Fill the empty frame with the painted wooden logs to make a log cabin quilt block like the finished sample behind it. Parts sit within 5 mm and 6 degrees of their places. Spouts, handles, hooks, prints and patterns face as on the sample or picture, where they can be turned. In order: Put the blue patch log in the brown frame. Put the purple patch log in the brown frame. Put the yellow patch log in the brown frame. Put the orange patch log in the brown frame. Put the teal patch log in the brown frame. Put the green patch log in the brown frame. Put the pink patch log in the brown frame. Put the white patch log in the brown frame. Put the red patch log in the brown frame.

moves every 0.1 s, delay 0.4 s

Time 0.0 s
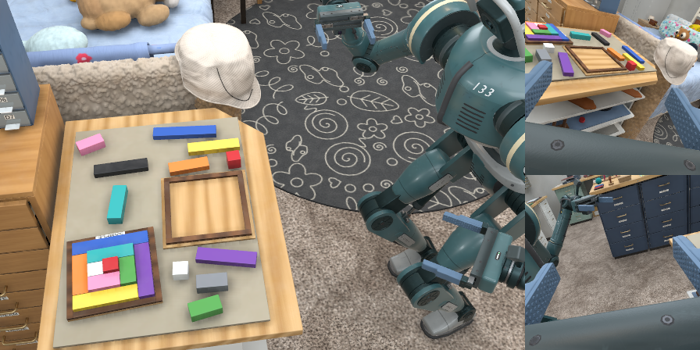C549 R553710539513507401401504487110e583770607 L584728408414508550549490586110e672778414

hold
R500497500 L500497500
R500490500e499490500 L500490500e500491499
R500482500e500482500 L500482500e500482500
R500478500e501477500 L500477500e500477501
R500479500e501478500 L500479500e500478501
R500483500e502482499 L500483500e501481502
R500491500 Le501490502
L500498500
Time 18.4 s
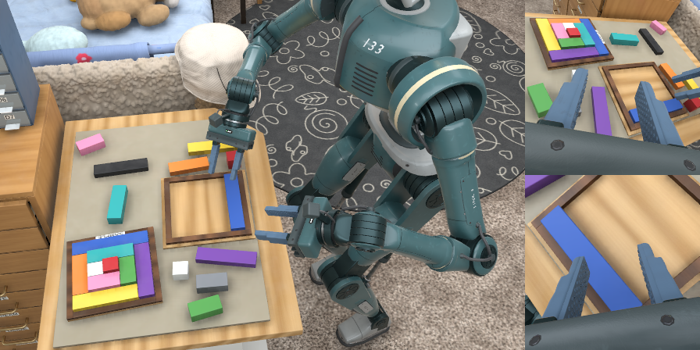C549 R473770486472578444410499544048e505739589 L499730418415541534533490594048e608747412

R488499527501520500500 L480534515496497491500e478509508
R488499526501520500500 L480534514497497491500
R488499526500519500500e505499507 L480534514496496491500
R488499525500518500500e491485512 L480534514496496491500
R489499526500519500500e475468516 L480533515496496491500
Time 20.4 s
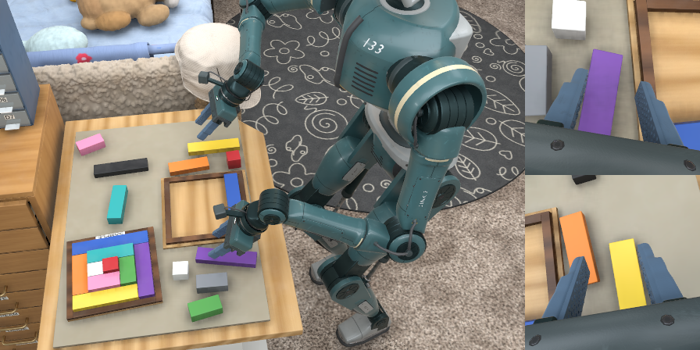C549 R458767523438578492485499599048e498722602 L473776435438578508511498599048e578757427

L502513497
L500510499
L500506500
hold
hold
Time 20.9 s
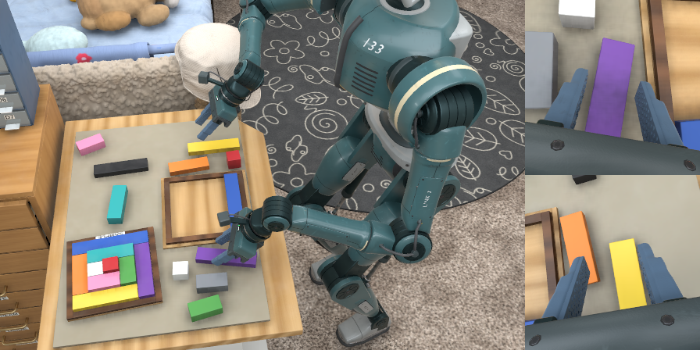C549 R458767523438578491485499599048e498722602 L474782433437577506510500600048e582757427

L500501500500500500460
L500501500500500500460
L500500500500500500460
L500500500500500500465
hold
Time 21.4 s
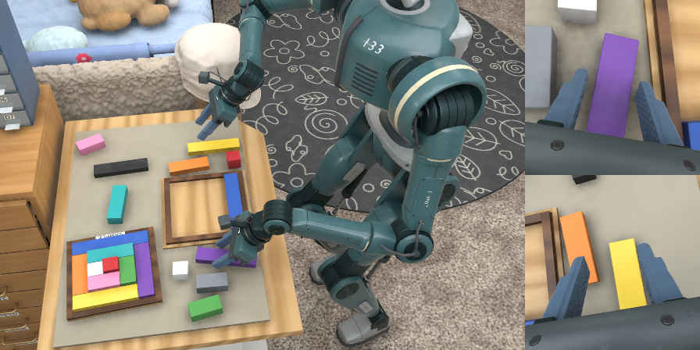C549 R458767523438578491485499599048e498722602 L474783433437577506510500600043e582757427

hold
L500493500
L499486501500499500500
L494475507500497500500
L488469515500495500500e478499501
L480472525500493500500e467486473
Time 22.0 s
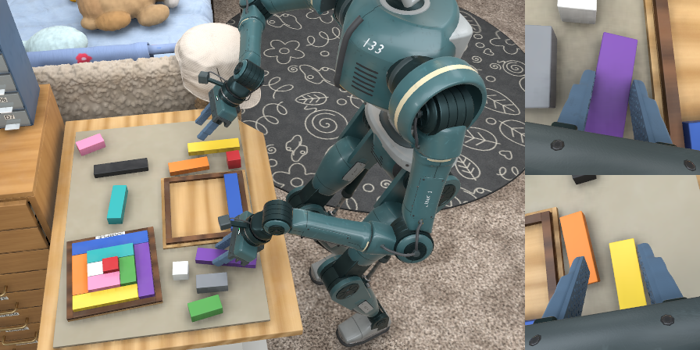C549 R458767523438578491485499599048e498722602 L474783433437577506510500600034e582757427

L476484530500492500500e458469449
L475493531500491500500e449458448
L475500532500490500500e444456465
L478503528500491500500e449464484
L483503520500493500500e463475496
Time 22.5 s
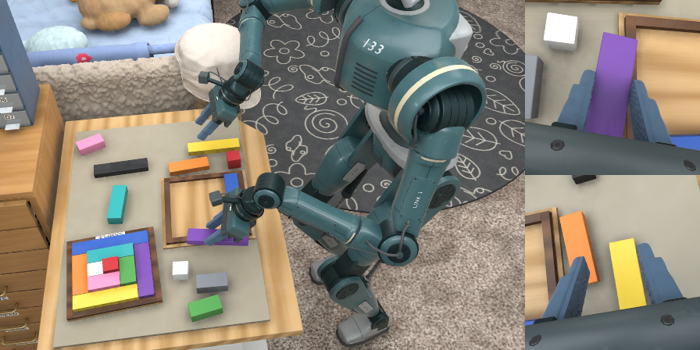C549 R458767523438578491485499599048e498722602 L467771443436577500500500600034e568751418

R500500500 L491502512500496500500e478486501
L496501505500498500500e491494501
hold
hold
hold
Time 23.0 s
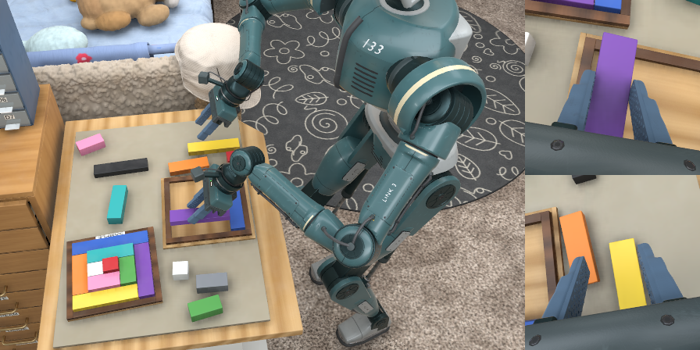C549 R458767523438578491485499599048e498722602 L457771455437577491486500599034e547736409

hold
L501502499
L501504498
L502507495
L502510494e504498495
L502511495e503497494
L501510496e501497495
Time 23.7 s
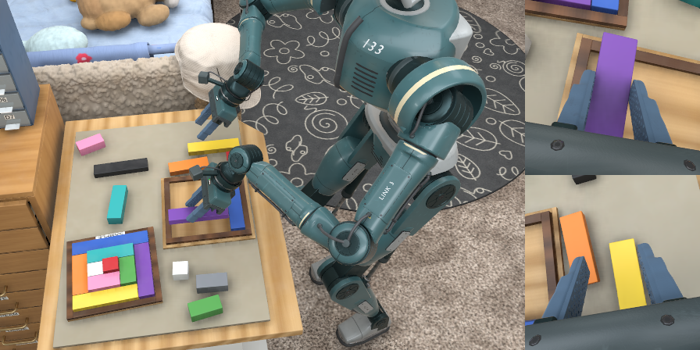C549 R458768523438578491485499599048e498722602 L457772455437577491485500599034e546736409

L500509498e500498497
L500507499e499497498
L500505500e499497499
L500505500e499498498
L500504500e499498498
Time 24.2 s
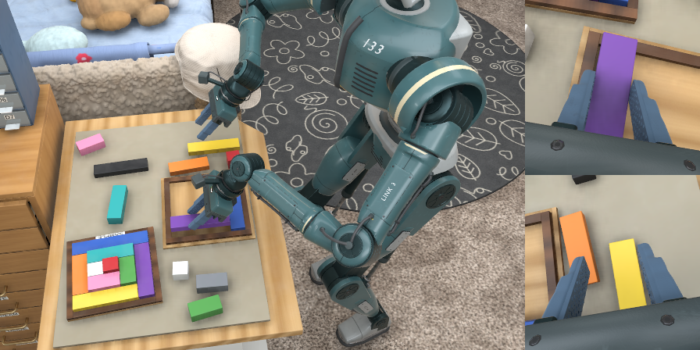C549 R458768523438578492485499599048e498722602 L458777453437577491485500599034e548735407

L500504499e500498498
L500504499e500498498
L500505499e500498498
L500505499e500498498
L500504499e500498499
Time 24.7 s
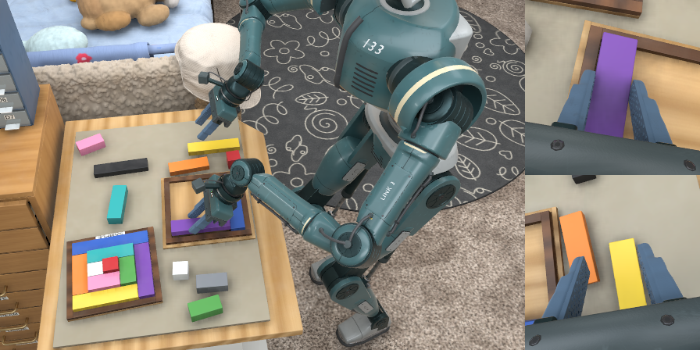C549 R458768523438578491485499599048e498722602 L458780453437577491485500599034e547734407

L500503500e500499499
L500501500500500500500
hold
hold
L500500500500500500513
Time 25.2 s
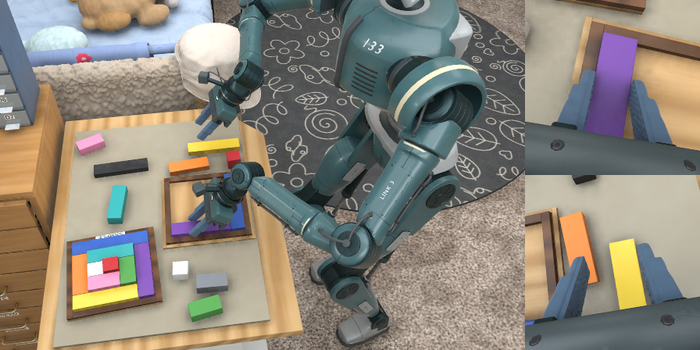C549 R458767523438578491485499599048e498721602 L458782452437577491486500599034e547733406

hold
hold
hold
L500498500
L500495500
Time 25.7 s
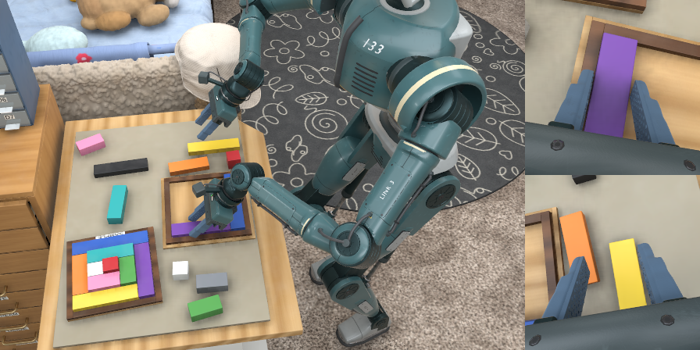C549 R458767523438578491485499599048e498722602 L458782452437577491486500599046e547733406

L500489500
L500482500
L500480500
L500485500
L500492500
hold
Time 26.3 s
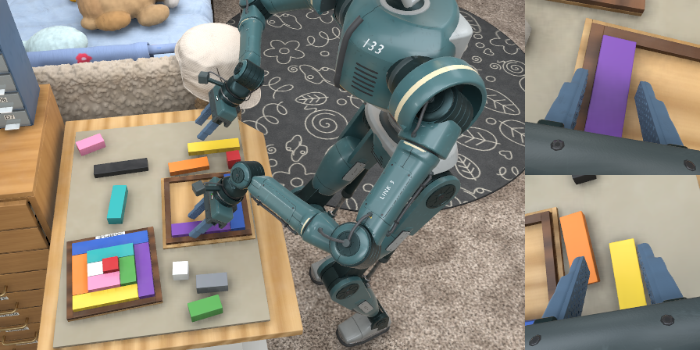C549 R458767523438578491485499599048e498722602 L458779452437577491486500599047e546731405

hold
L500500500
hold
L500499500
R500499500e498503500 Le498502499
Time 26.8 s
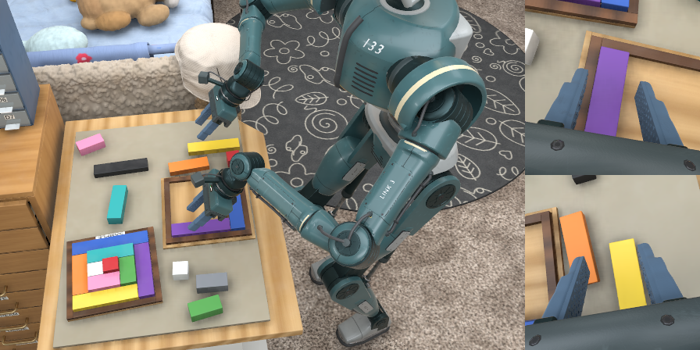C549 R458767523438578491485499599048e498722602 L458774452437577491486500599047e545730404

Re497507500 Le498506498
Re497510500 L500500500e497509498
Re496511500 Le497511497
Re496512500 Le496512497
R500500501e496512499 Le496511498
R500500500e496511499 L500500500e497510498
R500501500e497509499 L500501500e497508499
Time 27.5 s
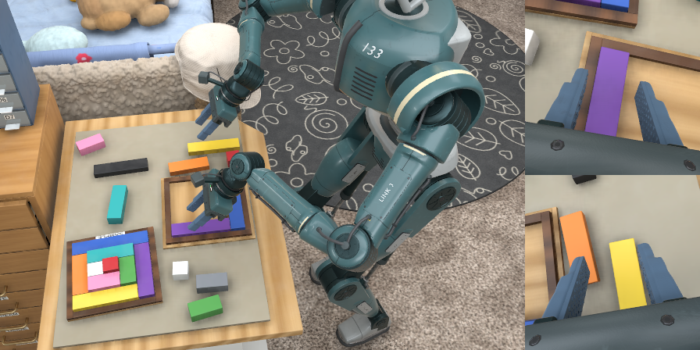C549 R458767523438578491485499599048e497725602 L458774452437577491486500599047e544733403

Re498506499 Le498505499
hold
hold
hold
hold
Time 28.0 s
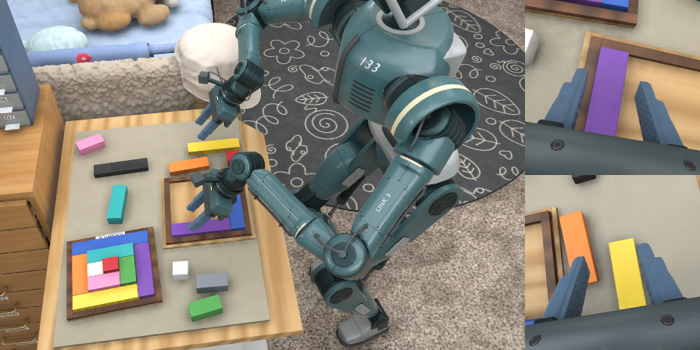C549 R458768523438578491485499599048e495730602 L458774452437577491486500599047e543738402

L502496495
R501500500 L504492489500499500500
R502500501501500500500 L508489478500498500500
R503500502 L511490468500498500500
R503500502 L515493459500498500500
R503500502 L516496455500498500500
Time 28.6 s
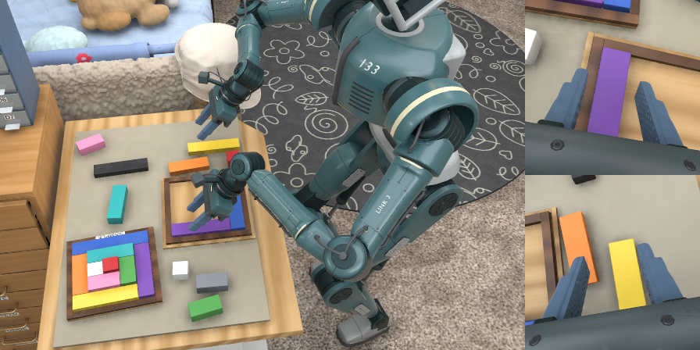C549 R458767523438578491485499599048e495730602 L459772450437577491485500599047e544737401

R503501502 L518497452500498500500
R503502502 L517496452500498500500
R503507502 L517497452500497500500
R503513502 L517497453
R503520502 L515497457500498500500e531481484
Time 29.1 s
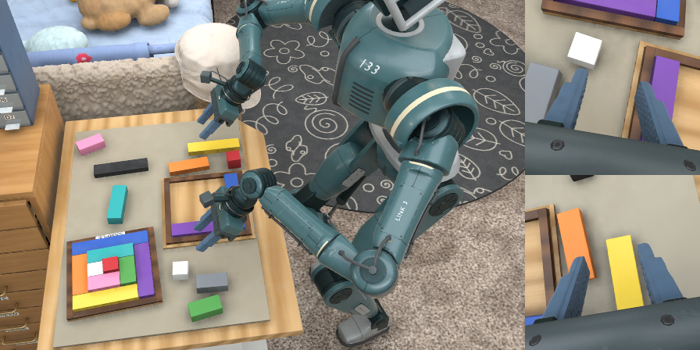C549 R459768524438578492485498599048e496730603 L466768430437577489482500598047e558732388

R503523502 L514497462500498500500e526481487
R502519501 L510498473500498500500
R501513501 L506499483
L502500492500499500500
hold
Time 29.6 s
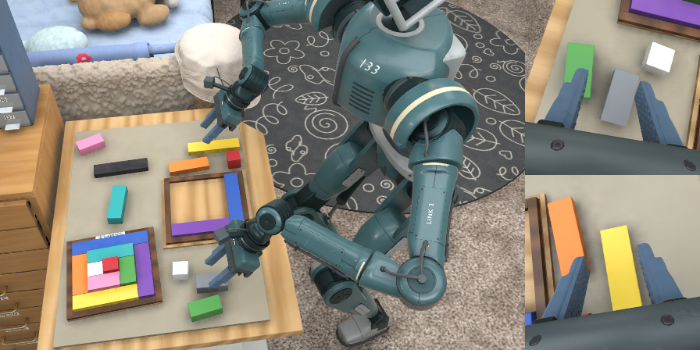C549 R461775525438578492485498599048e498732604 L474766407438577486478500598047e574723379

R500500500 L500500500
hold
hold
hold
R500502500e498497500
R500504500e496494500
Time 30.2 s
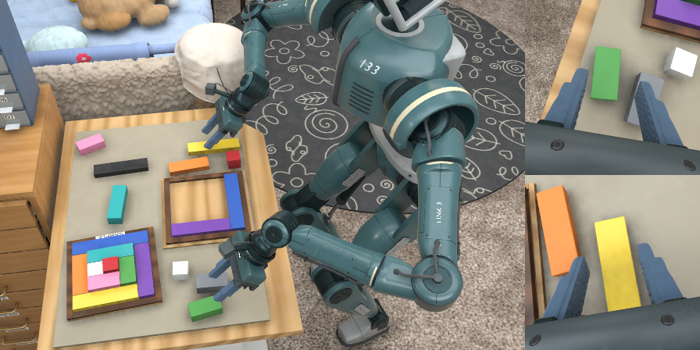C549 R461778525438578492485498599048e499734604 L476766402438577485476500597047e577721378

R500507501500501499500e494491499
R500509500e492489498
R500511500e490487497
R500511501e489486497
R500508501e492489499
R500504500e495493498
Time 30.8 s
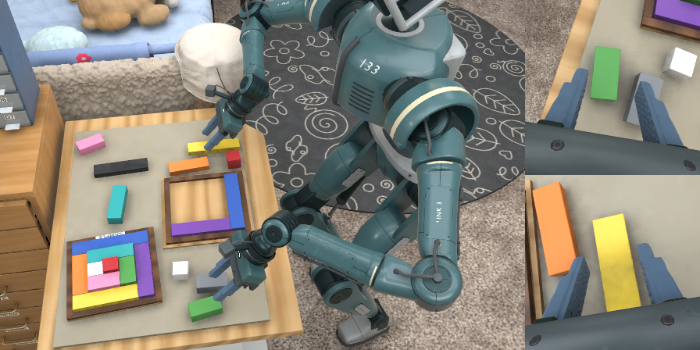C549 R461781525438578493486498599048e497730604 L476766402438577485476500597047e577721378

R500502500e497496498
hold
hold
R500500500500500500460
R500500500500500500460
